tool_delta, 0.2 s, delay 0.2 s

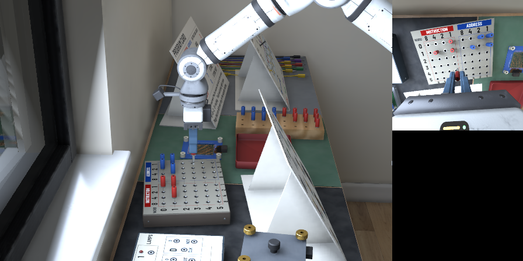R -11 727 1435, -1 100 1, 0 -1 100, 12. Base. Camera 880, 0 43 90, 100 0 0

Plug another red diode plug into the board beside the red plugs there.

R524461518500500495488 B500500500
